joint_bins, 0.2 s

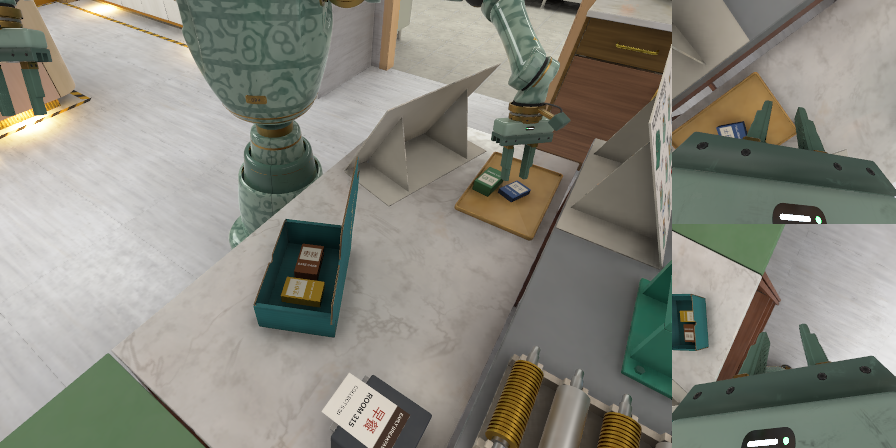R joints 104 52 -80 99 112 -102 69, 583 -271 372, 41 6 -91, 15 -99 0, 42. L joints 71 93 -81 83 109 -63 21, 414 648 173, 29 7 -95, 23 -97 -1, 33. Torso joints 296. Base. Camera 1132 322 702, -70 -7 -71, -10 99 0

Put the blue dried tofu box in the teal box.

128 128 128 128 128 128 128 98 128 128 128 128 128 127 128 69 128 128 128 128
